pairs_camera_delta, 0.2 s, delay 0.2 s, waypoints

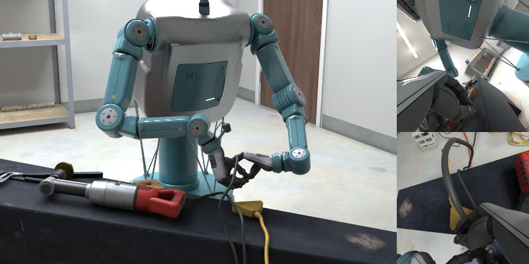R 144 147 1764, 83 38 40, -27 91 -30, 3, tips 14 35 125, 22 51 125, 2 55 126. L 113 148 1829, -72 68 14, 69 73 -5, 21, tips 17 -29 124, 22 -65 125, 4 -64 125. Camera 1101, 0 -96 -27

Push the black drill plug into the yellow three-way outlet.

R: position x=+3 y=-3 z=+1 rotation rx=+0.2 ry=+0.1 rz=+0.1 grip=-3 thumb thumb_x=+6 thumb_y=+41 thumb_z=-22 index index_x=-4 index_y=-24 index_z=-14 middle middle_x=+3 middle_y=-17 middle_z=-9 | L: position x=+0 y=+0 z=+0 rotation rx=-0.4 ry=-0.1 rz=-0.1 grip=-15 thumb thumb_x=+1 thumb_y=-33 thumb_z=-14 index index_x=-1 index_y=+21 index_z=-8 middle middle_x=+0 middle_y=+10 middle_z=-4
